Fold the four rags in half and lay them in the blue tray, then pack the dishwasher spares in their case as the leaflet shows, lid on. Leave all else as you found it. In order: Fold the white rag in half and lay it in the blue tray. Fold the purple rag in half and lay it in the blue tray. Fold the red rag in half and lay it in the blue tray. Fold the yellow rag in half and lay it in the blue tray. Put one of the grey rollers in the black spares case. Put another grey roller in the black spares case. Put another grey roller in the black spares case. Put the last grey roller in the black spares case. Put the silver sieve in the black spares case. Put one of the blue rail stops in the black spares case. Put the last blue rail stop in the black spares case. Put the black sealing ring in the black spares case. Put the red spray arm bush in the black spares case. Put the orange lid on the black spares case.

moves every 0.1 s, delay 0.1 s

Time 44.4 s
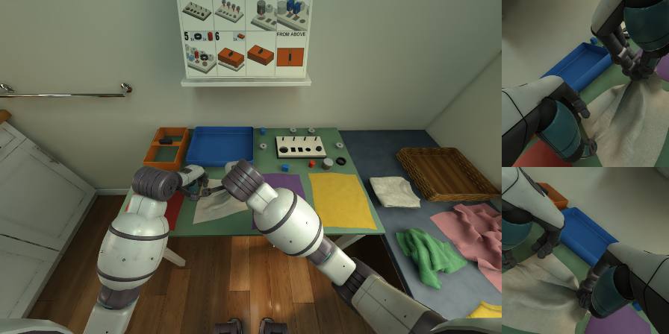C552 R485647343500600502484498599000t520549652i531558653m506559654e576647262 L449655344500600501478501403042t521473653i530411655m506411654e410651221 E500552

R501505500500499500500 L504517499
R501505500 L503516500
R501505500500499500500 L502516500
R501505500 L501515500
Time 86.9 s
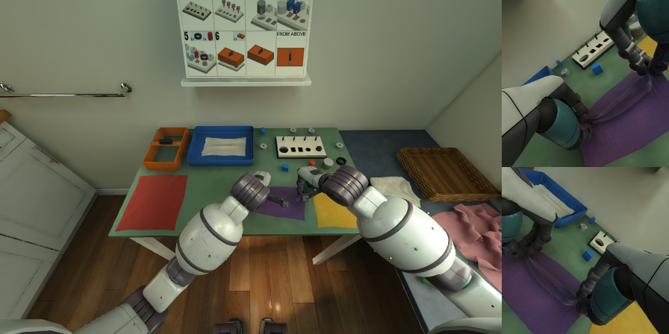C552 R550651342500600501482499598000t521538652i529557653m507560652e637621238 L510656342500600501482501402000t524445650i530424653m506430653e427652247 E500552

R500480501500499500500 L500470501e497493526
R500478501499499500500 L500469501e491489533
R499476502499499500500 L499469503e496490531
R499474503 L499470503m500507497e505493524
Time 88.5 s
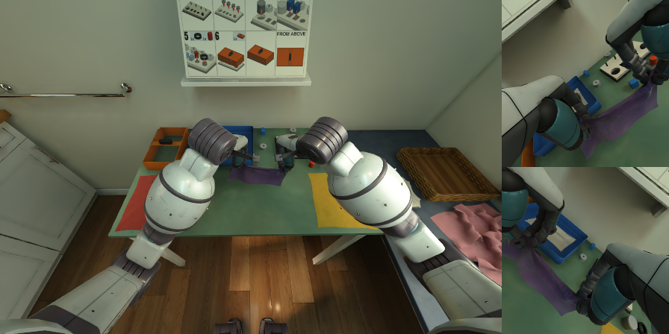C552 R526624355500600500480500598000t521538652i529557653m507559652e614626274 L486624355500600500482500402000t524445650i530424653m506430653e415642268 E500552

R472498513 L472498513
R472498514 L472498513
R472498513 L472499513
R472498514 L472499514
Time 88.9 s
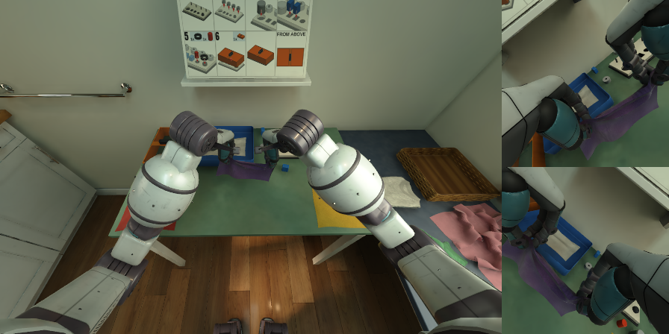C552 R514624361500600500480500598000t521538652i529557653m507559652e603627282 L474624360500600500482500402000t524445650i530424653m506430653e407639268 E500552

R472499514e477499519 L472499514
R472499514 L472499514
R472499514 L472499514
R472499514 L472499514
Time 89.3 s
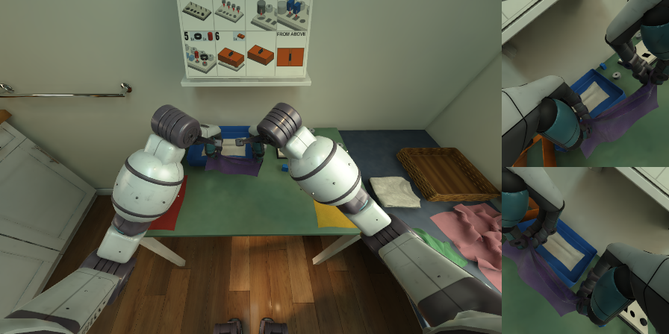C552 R503623366500600500480500598000t521538652i529557653m507559652e592627290 L463623366500600500482500402000t524445650i530424653m506430653e400636267 E500552

R473500513 L472499514
R475499512 L475500513
R479500511 L479500511
R483500510 L482500509
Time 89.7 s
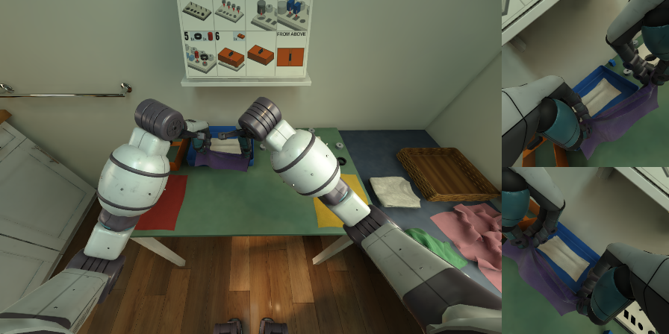C552 R492623371500600500480501598000t521538652i529557653m507559652e583626296 L452623371500600500482500402000t524445650i530424653m506430653e395634267 E500552

R486500508 L486499507
R489500505 L490500505
R492500503 L492500504
R496499502501500500500
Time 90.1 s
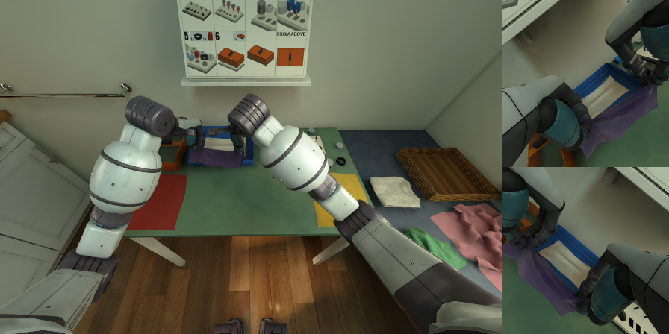C552 R486623374500600500480500598000t521538652i529557653m507559652e578625298 L446623374500600500482500402000t524445650i530424653m506430653e393633267 E500552

hold
hold
hold
hold
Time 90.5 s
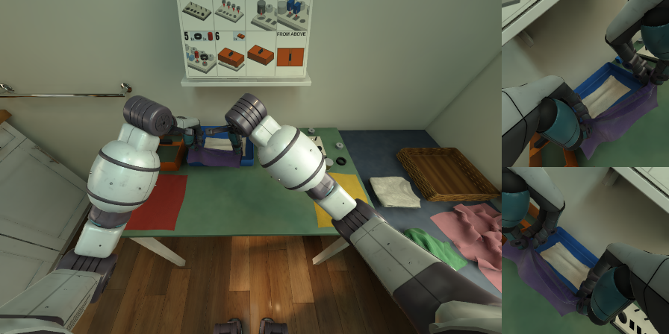C552 R486623375500600500480500598000t521538652i529557653m507559652e578625298 L446623374500600500482500402000t524445650i530424653m506430653e393633267 E500552

hold
hold
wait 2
R501500502 L500501502
R501501504 L501502505
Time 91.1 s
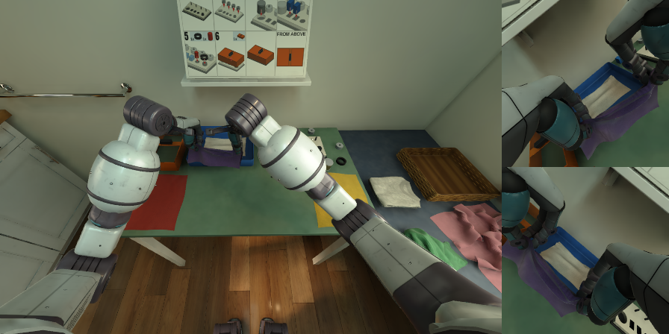C552 R486623375500600500480500598000t521538652i529557653m507559652e578625298 L446623375500600500482500402000t524445650i530424653m506430653e393633267 E500552

R501501507 L502504508
R501500509 L502505510
R502500512 L503507512
R502500514500499500500 L503508514500501500500
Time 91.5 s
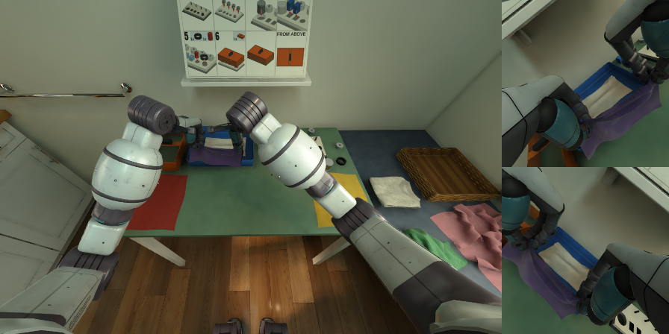C552 R486623379500600500480500598000t521538652i529557653m507559652e578624299 L446625378500600500482500402000t524445650i530424653m506430653e394633269 E500552

R502502516e502494506 L504511516
R502503517 L504512519
R502505518 L504514519
R502505518 L503514519
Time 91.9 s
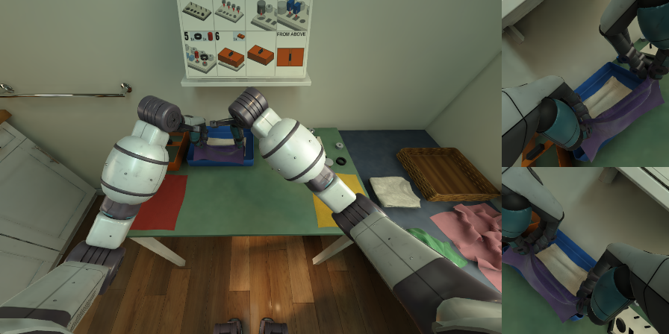C552 R487624385500600500479500598000t521539652i529557653m507559652e578622302 L448630386500600499481499402000t524445650i530424653m506430653e397632272 E500552

R502507517 L503515517501501500500
R502509516 L503516516
R502513514 L502518514
R501516512 L501519513
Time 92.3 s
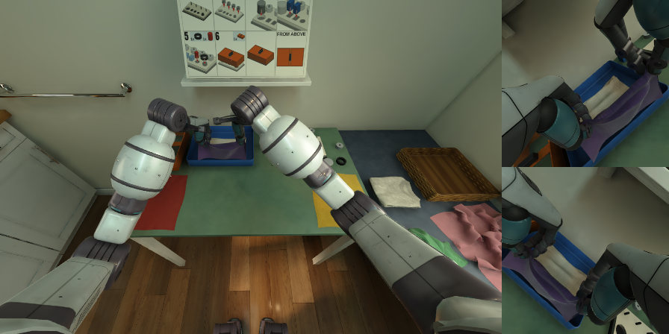C552 R488628392500600500479500598000t521539652i529557653m507559652e577621303 L449636393500600500480500402000t524445650i530424653m506430653e400632274 E500552

R500520510500499500500 L500520511
R500521510 L500520510
R500520512 L500519510
R500519513501500501500 L501518510
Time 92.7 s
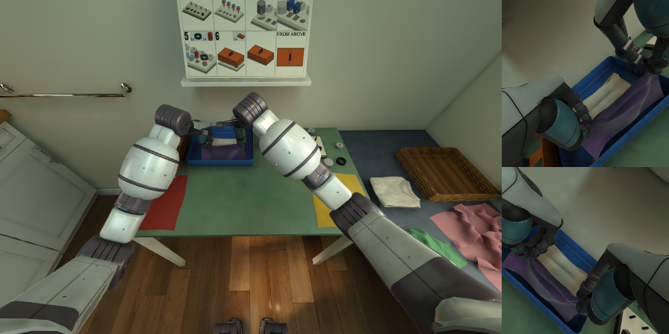C552 R488636397501600499478501598000t521539652i529557653m507559652e576622302 L449645397500600500480500402000t524445650i530424653m506430653e401633274 E500552

R500518515 L501515512
R500517516 L500513513
R500515518e497496505 L499511513
R500515518 L499510513
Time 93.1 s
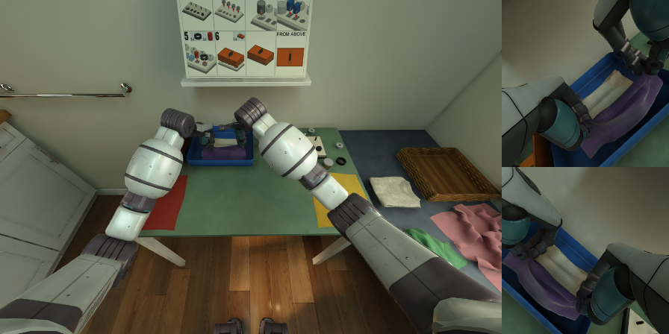C552 R488643403500600500478500598000t521539652i529557653m507559652e575622302 L449650402500600500480500402000t524445650i530424653m506430653e404633276 E500552

R501515518 L500509513
R500515518 L500509513
R500515518 L500510512
R500515518 L500509512
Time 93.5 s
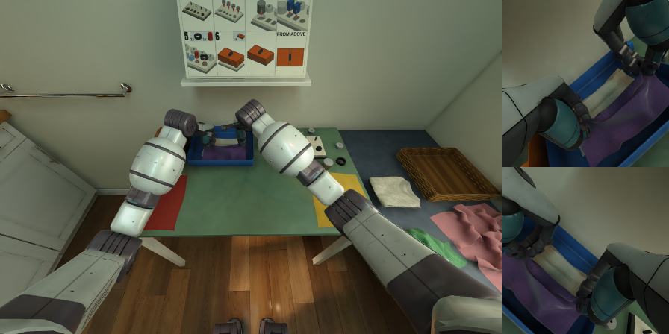C552 R488649411500600500478500598000t521539652i529557653m507559652e572621304 L449654408500600500480500402000t524445650i530424653m506430653e406632279 E500552

R500516518 L500510511
R500514518 L500509511
R500514516 L500509511
R500513515 L500507510
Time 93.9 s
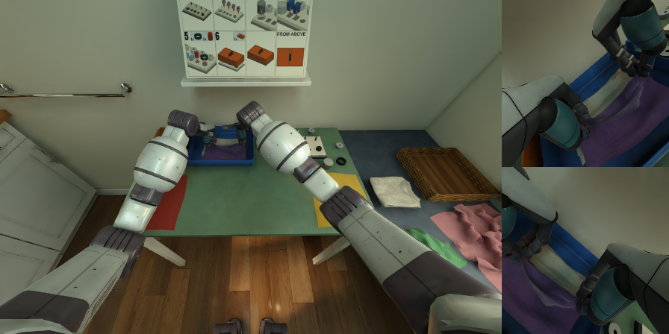C552 R488655418500600500478500598000t521539652i529557653m507559652e568620306 L449658412500600500480500402000t524445650i530424653m506430653e408632282 E500552

R500511513 L500506509
R500508512 L500505508
R500507509 L500505506
R500506508 L500504505
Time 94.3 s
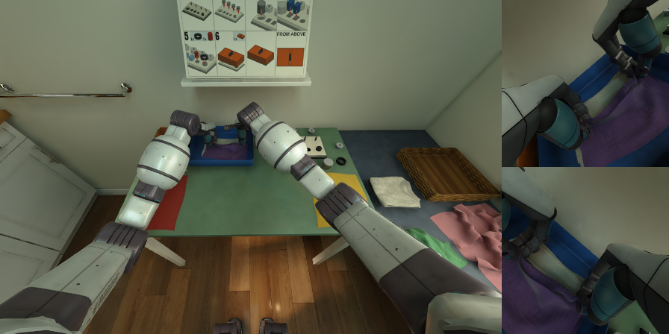C552 R488659423500600500478500598000t521539652i529557653m507559652e565618308 L449660416500600500480500402000t524445650i530424653m506430653e409631284 E500552

R500505506 L500503504
R500503504 L500501503
R500502502
hold
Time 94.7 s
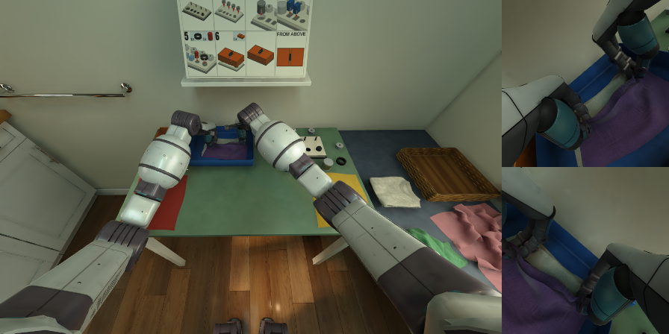C552 R488661425500600500478500598000t521539652i529557653m507559652e564618309 L449661417500600500480500402000t524445650i530424653m506430653e410631284 E500552

L500500500
hold
Rt502522493i499487494
Rt502515496i500496498m499504500 L500500501t499495498i499507498m500501499
R500499501t501501499i500517503m499517502 Lt498512502i500497500m500491500
Rt500491501i500524502m499522502 L500499503t498523503i500490501m500486501
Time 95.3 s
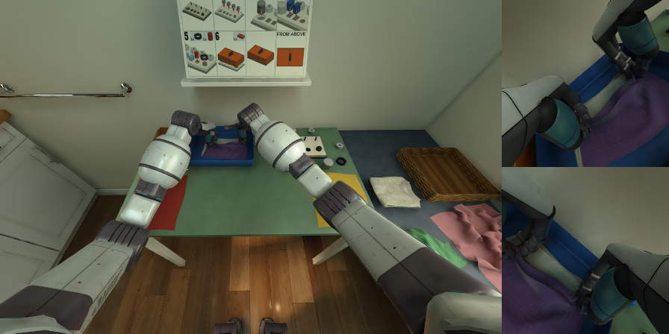C552 R488661425500600500478500598001t521542651i531561654m506566653e564618309 L449661417500600500480500402001t523448650i530425653m506428653e410631285 E500552

R500498502t500487502i499525501m500515501 L500498504t498524503i500488501m500485501
R500498502m500512501 L500497505t499515502i500493501m500491501
R500497503t500496500 L500497505t500505500
R500498503t500499500 L500497506t500501500
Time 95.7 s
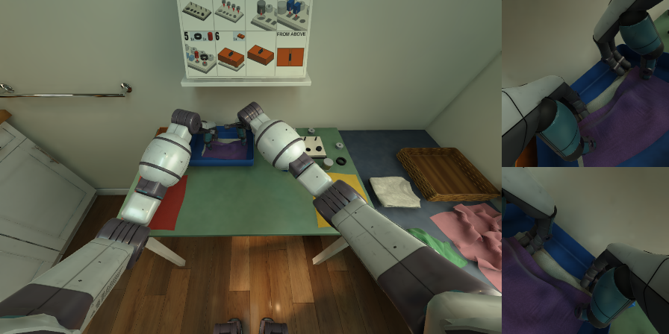C552 R488660426500600500478500598035t521530653i530586655m506585655e564617309 L449660419500600500480500402036t521470653i530414654m506414654e410630286 E500552

R500498504m500501500 L499497506
R500498503 L499498506
R500497503 L499498506
R500498503 L500498506
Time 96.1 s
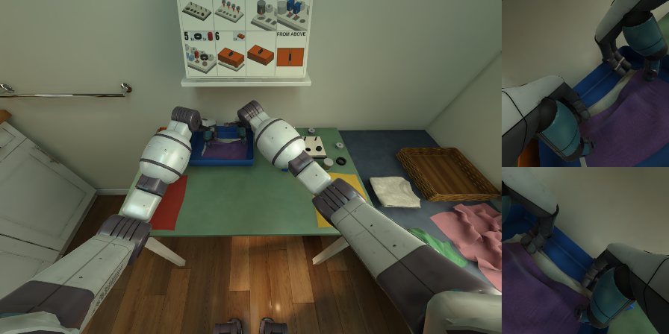C552 R487659427500600500478500598036t521529653i530586655m506586655e563616310 L449659421500600500480500402037t521471653i530414654m506414655e411628288 E500552

R500497504 L500497506
R500498503 L500498506
R500498503 L499498507
R500499503 L499498506
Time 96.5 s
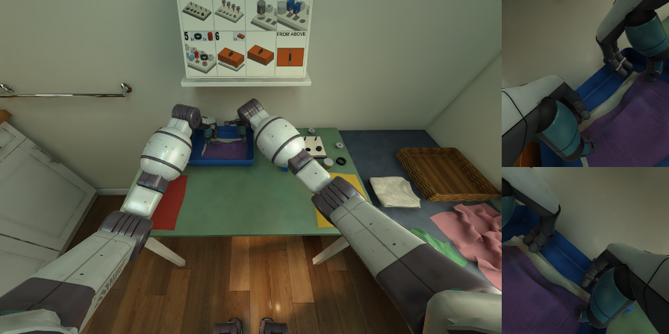C552 R487658429500600500478500598036t521529653i530586655m506586655e563615311 L449658424500600500480500402037t521471653i530414654m506414655e412627291 E500552

R500498503 L500497506
R500498503 L500498506
R500497503 L500497506
R500495501 L499495504
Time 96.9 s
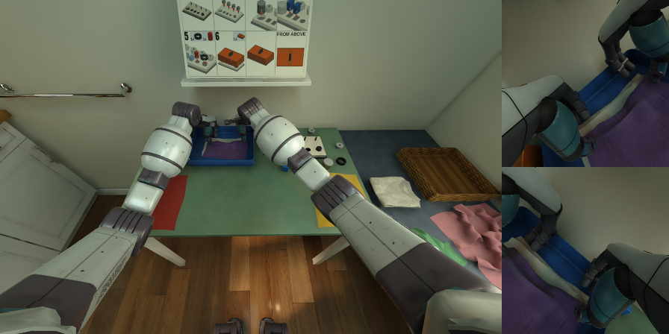C552 R488657430500600500478500598036t521529653i530586655m506586655e562614312 L448657426500600500480500402037t521471653i530414654m506414655e413625293 E500552

R499492498 L499491501
R499489494 L498488497
R498486490e507500500 L498485494
R498484484500501500500e510502497 L497484489500499500500
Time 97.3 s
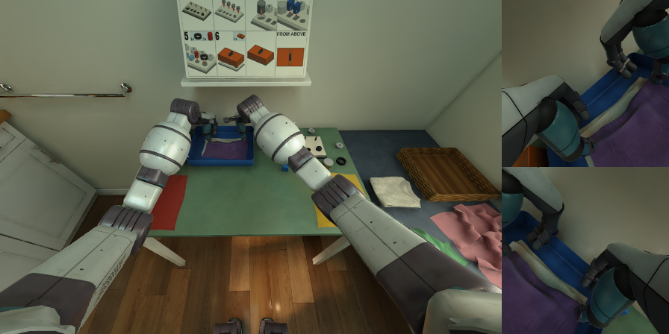C552 R487653428500600500478500598036t521529653i530586655m506586655e564614312 L448653426500600500480500402037t521471653i530414654m506413655e411625293 E500552

R498484479 L496484483
R498486475 L495486478
R498489473499501499500 L495489475
R498490473 L495491474499499500500
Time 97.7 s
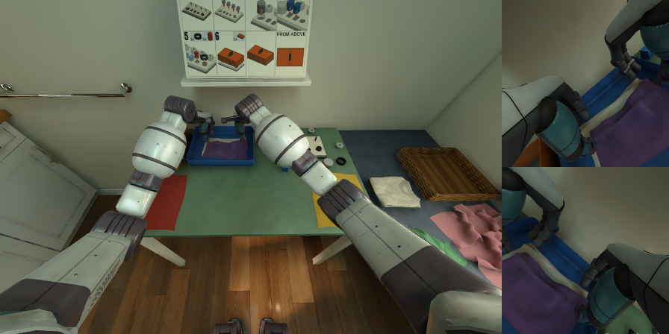C552 R486647419500600501480499598036t521529653i530586655m506586655e568617309 L446647418500600501481501402037t521471653i530414654m506413655e407627288 E500552

R498492472499501500500 L495491474
R498492472 L495492474499499500500
R499493473499501500500 L496493474
R499494476 L496494476499499500500
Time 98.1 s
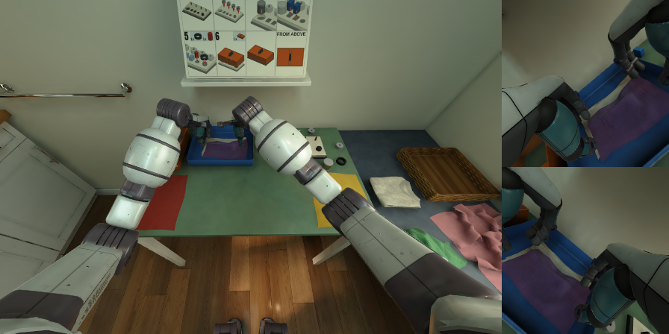C552 R486644407499600501481499598036t521529653i530586655m506586655e572622304 L444644407500600501482500402037t521471653i530414654m506413655e402630280 E500552

R499495480 L497495480
R499497485 L497497485
R499498490e504501499 L498498490
R499499495 L499500495
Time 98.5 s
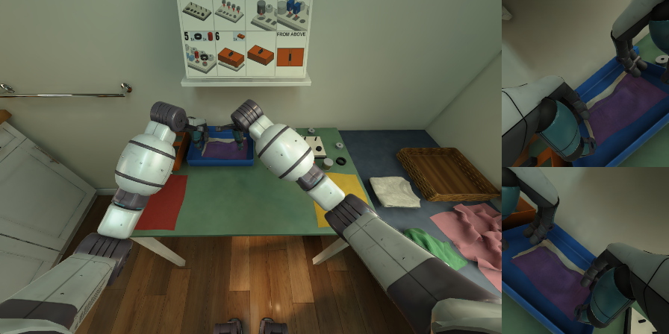C552 R486642400500600500481500598036t521529653i530586655m506586655e574624301 L443642400500600500483500401037t521471653i530414654m506413655e399632276 E500552

hold
R500500500500501500500
hold
hold
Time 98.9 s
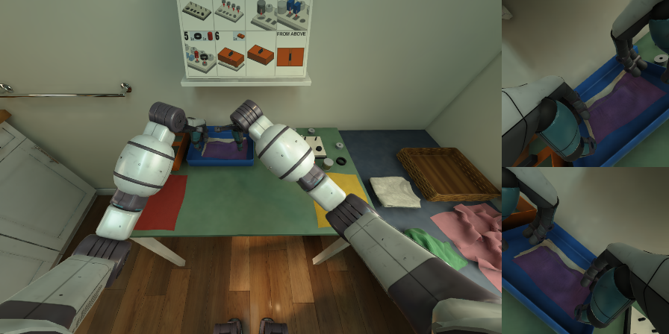C552 R485642400500600500482500598036t521529653i530586655m506586655e574624301 L443642399500600500483500401037t521471653i530414654m506413655e399632275 E500552

R498499495t500499500i500501500m500501500 L498499494t500502500i500498500m500498500
R496499488t500496500i500505500m500505500 L496498488t500505500i500494500m500495500
R493498479t500492500i500508500m500508500 L492498479t500508500i500491500m500492500
R490497473t500492500i500508500m500508500 L490497473t500508500m500493500
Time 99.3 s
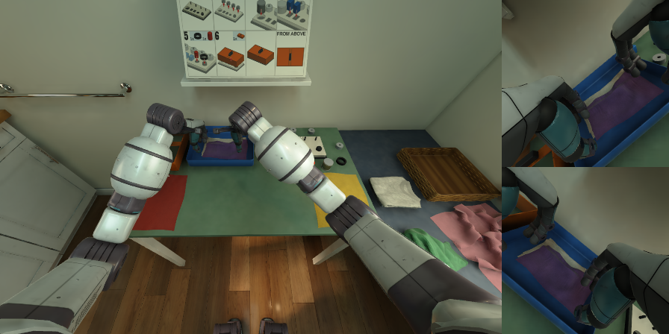C552 R484642395500600500482500598045t521526653i530591655m506591655e574625299 L441641395500600500483500401046t521475653i530408655m506408655e397633271 E500552

R485497466t500494500 L485497466500499500500i500496500
R482496462 L482496462m500498500
R479497460e493509491 L479497460
R476497460e490507492 L477497461
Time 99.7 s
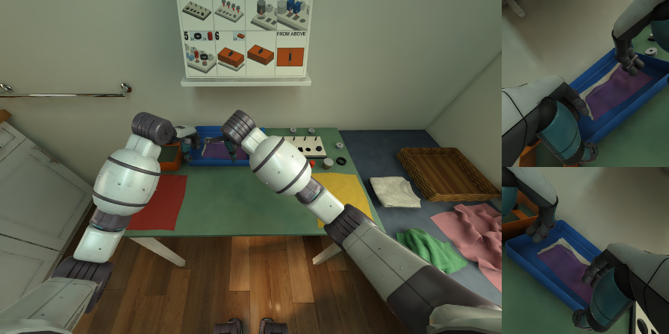C552 R477640380499600501482499598055t521520653i530596655m506596655e572629295 L435640380500600501484501401056t521480653i530404655m506404655e389634258 E500552

R474498462 L474499462
R471499464 L473499464
R469500467499500499500 L469500466
R466499468 L467499469
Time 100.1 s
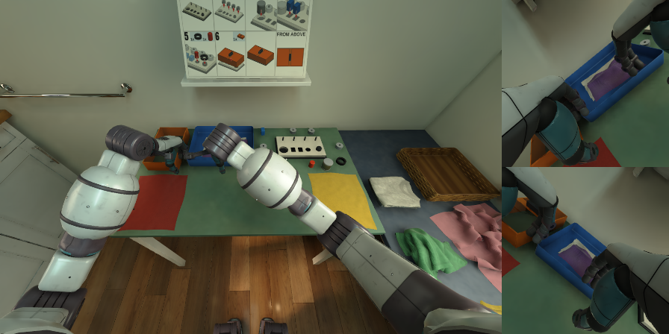C552 R466640365499600501482499598055t521520653i530596655m506596655e565633291 L423640365500600501484501401056t521480653i530404655m506404655e379633242 E500552

R464500471 L464500472
R462501475e471503499 L463501475
R460502479e468501501 L460502479
R459503482e466500500 L459503482
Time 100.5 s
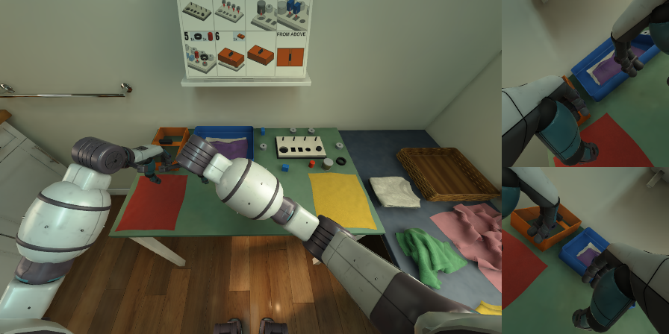C552 R451640355500600500482500598055t521520653i530596655m506596655e553635290 L408640354500600501484501401056t521480653i530404655m506404655e370628228 E500552

R457505484500501500500e465500498 L458506484
R457507485e471493506 L458508485500499500500e490491472
R459512486e483484519 L459513486e494494472
R462517487e490476529 L461517487e496495474
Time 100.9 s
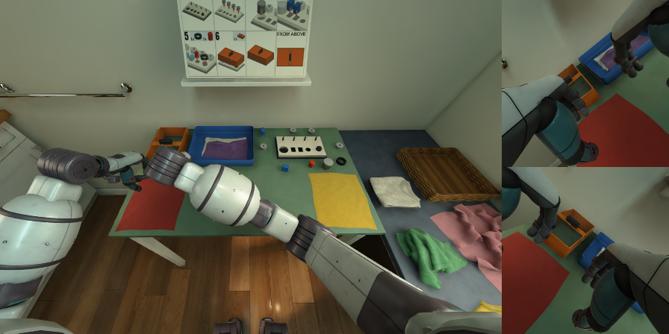C552 R433643348500600500483500599055t521520653i530596655m506596655e542632293 L391643348500600501485501401056t521480653i530404655m506404655e366624216 E500552

R468522489e494476528 L468522489
R474525491500500501500e496480523 L474525491
R483526494e499484517 L482526493
R489525496500500501500e501488513 L488525495501499500500
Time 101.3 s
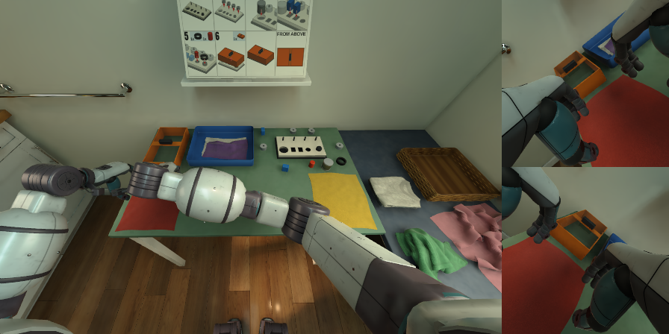C552 R422653344501600501483499599055t521520653i530596655m506596655e539623303 L380653343500600500485500401056t521480653i530404655m506404655e366624207 E500552

R494522498e503488512 L493522497
R497519498500500501500e504488513 L496519499
R499514500e504489511 L498514500
R500511500e503493508 L500511499
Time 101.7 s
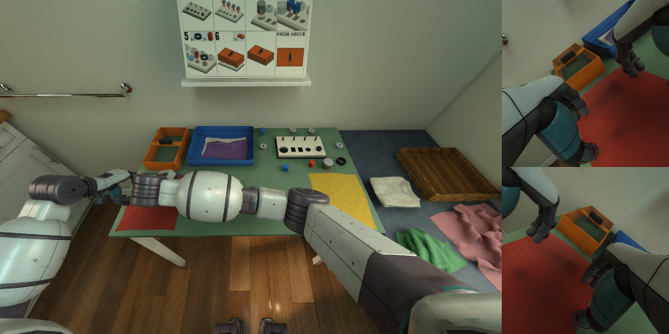C552 R420661343500600502484499599055t521520653i530596655m506596655e540618308 L378661343500600501485501401056t521480653i530404655m506404655e368626205 E500552

R500505500e502496504 L500505500
R500502500500500500500
R500499500 L500500500
hold
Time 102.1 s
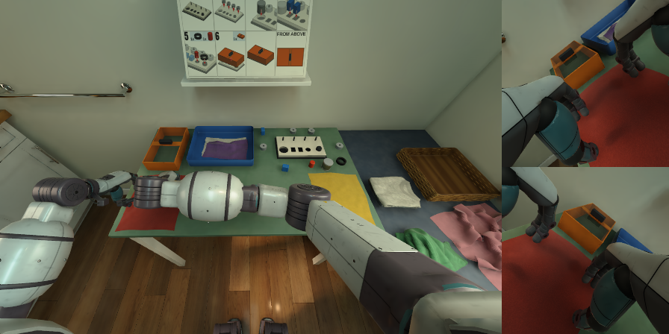C552 R420662343500600501484499599055t521520653i530596655m506596655e540617309 L377662343500600501485501401056t521480653i530404655m506404655e369626205 E500552

hold
hold
R500503500 L500502500
R500505500 L500505499
R500507499 L500507499
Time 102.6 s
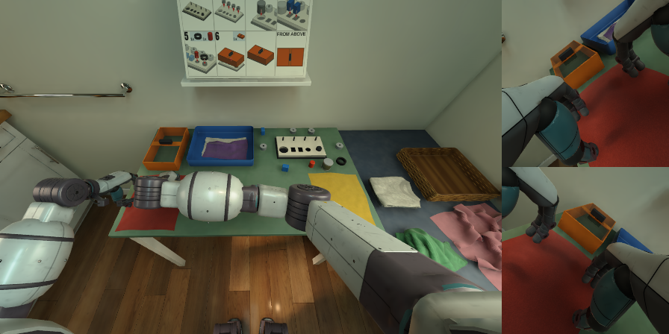C552 R420663343500600501484499599055t521520653i530596655m506596655e540618308 L378663343500600501485501401056t521480653i530404655m506404655e369626204 E500552

R500506499 L500507499
R500506499 L500506500
R499506500 L500506500
R499505499 L500504500
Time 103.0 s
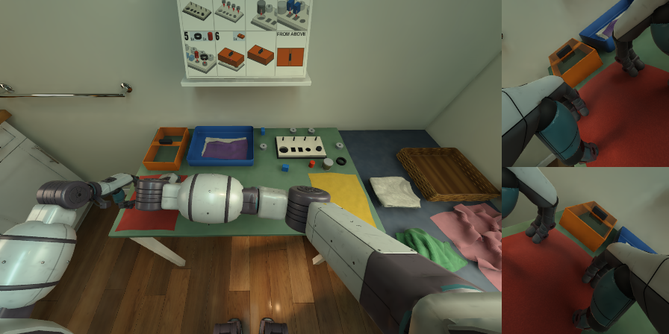C552 R420665343500600502484498599056t521520653i529595655m506596655e540619308 L378666343500600501486501401056t521481653i530404655m506404654e370627204 E500552

R500506499 L499504499
Rt501500500
hold
Ri501500499
hold
Rt501502501i501498500m500498500 Lt500498500i500502500m500502500
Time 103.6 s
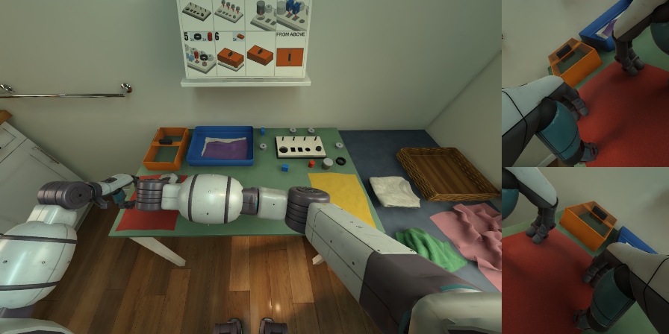C552 R419665343500600501484499599055t521520653i530596654m506596655e540619308 L377666343500600501485501401056t521480653i530404655m506403654e369627204 E500552

R500506501501500500500t501505500i500496500m500495500 L500504501t500495500i500505500m500505500
R500506503 L500504503501500500500
R500506504i500495500m500495500 L499504504t500496500i500505500m500501500
R500506505m500495500 L499504504i500505500m500498500
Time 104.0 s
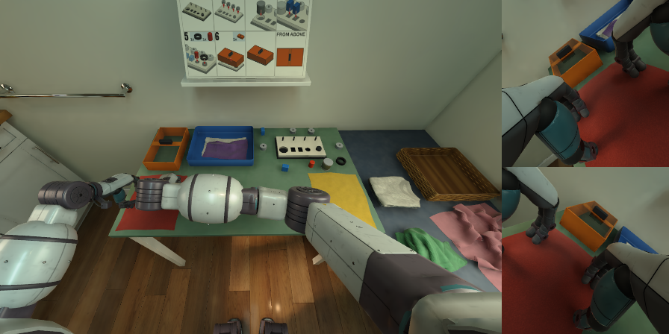C552 R419665344500600501483499599052t520520653i530592654m506592655e540619308 L377666343500600502485502401051t521479653i530409655m506407655e370627205 E500552

R500506506i500496500m500495500 L499504505t500495500i500505500
R500506506t501501500i500496500m500495500 L499504505i500505500
R501506506t501502500i500496500m500495500 L499505505i500505500
R501506506i500496500m500495500 L499505505t500493500i500505500
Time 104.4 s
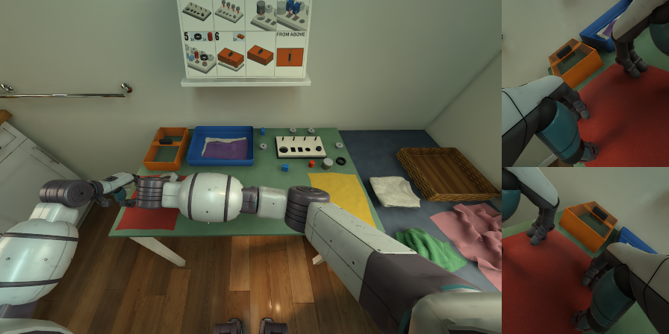C552 R419665345500600501483499599050t521516653i530587654m506586655e540619308 L377666345500600502485502401051t521480654i530414655m506404654e369627206 E500552

R501506506t501503500i500496500m500495500 L499505505i500506500
R501506506i500496500m500495500 L499505505i500506500
R501506506i499496500m500495500 L499505505i500506500
R501506506t500505500i499496501m500495500 L499505505t500492499i500507499
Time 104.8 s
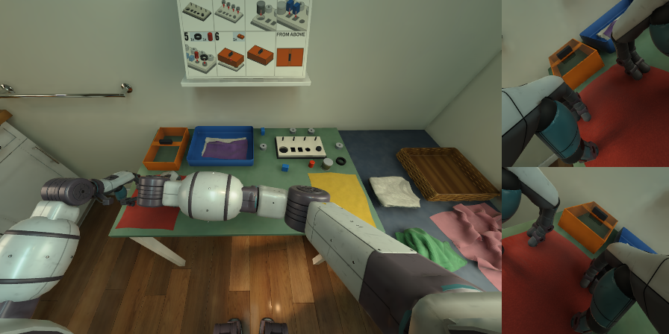C552 R419665346499600501483499599047t521513653i530582654m506580655e540618308 L378666346500600502485502401047t521479654i530420655m506404655e369627208 E500552

R501506506i500496501m500495500e502498502 L498505505t500492499i500507499
R502506506i500496500m500495500 L498505505i499506500
R502506506i500494500m500495500 L499505505i499505500
R502506506m500494500 L500505506i500505500
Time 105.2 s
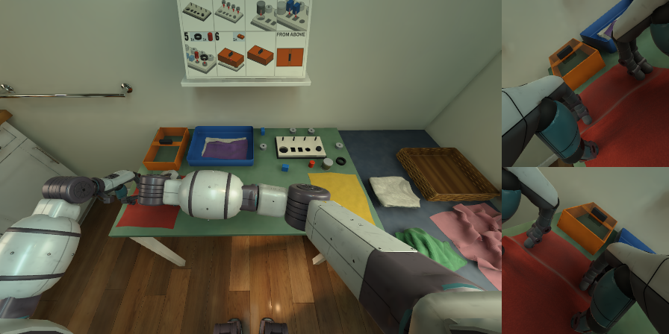C552 R419665348499600502483498599041t521513654i530576655m506574655e540617309 L377666347500600501485501401041t521477654i530428655m506404654e369627209 E500552

R502506506i500495500m500494500 L499505505t500493500i500505500
R502506505i500494500m500494500 L499505505i500505500
R502506505i500495500m500494500 L499505505t500491500i500505500
R502506505i499494500m500494500 L499505506t500490499i500506500
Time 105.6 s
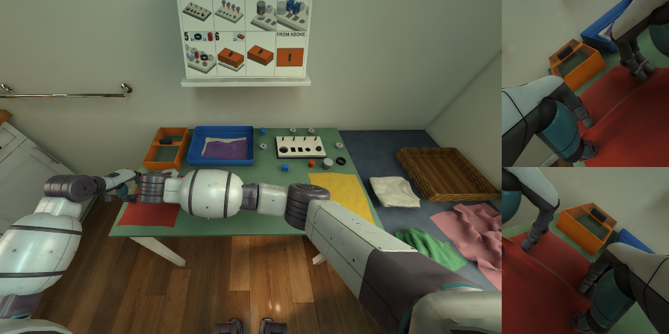C552 R419665349499600502483498599032t521515654i530569655m506567655e540617310 L378666349500600501485501401039t521478654i530433655m506404654e369627210 E500552

R502506504i499494500m500494500 Lt500488499i500506499
Ri500494499m500497499
Rt500513499m500497498 Lt500489499
Rt501524497i499491496m500494497 Lt500488499
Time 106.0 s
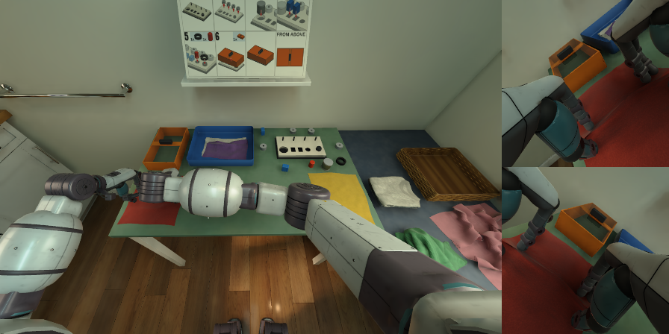C552 R419665350499600502483498599025t522517653i530561654m506563654e540617310 L377666349500600501485501401033t521476654i530439654m506404654e369627211 E500552

Rt501532494i499486494m500492496 L499505502
Rt502533493i499486494m501492497 Lt500489499
Rt502522495i499490496m501494498 Lt500488499
Rt501517496
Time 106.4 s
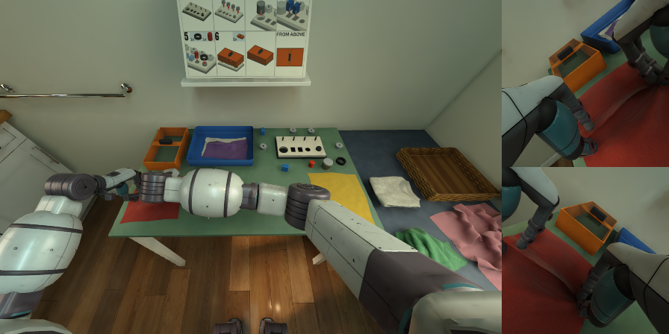C552 R419666350499600502483498599000t522539651i530552651m507554651e540617309 L377666349500600501485501401030t521472654i530439654m506404655e369627211 E500552

Rt502518495 Lt500488499i500499501
Rt502519494i497494497 Lt500488499i500498501
Ri496495497
Lt500487498
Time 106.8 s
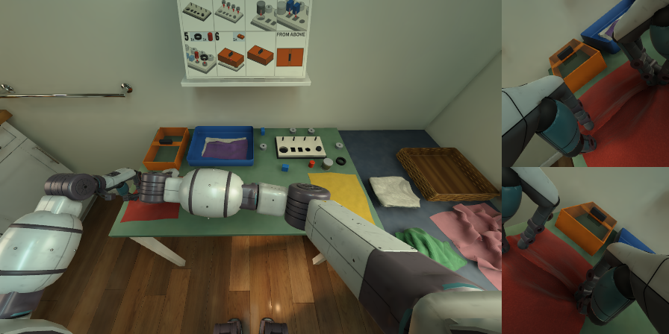C552 R419666350499600502483498599000t522542651i532553651m507553650e540617310 L377665349500600501485501401027t521468655i530437655m506404655e369627211 E500552

Ri497492496 Lt500487498
Ri499489495
Lt500489499
hold
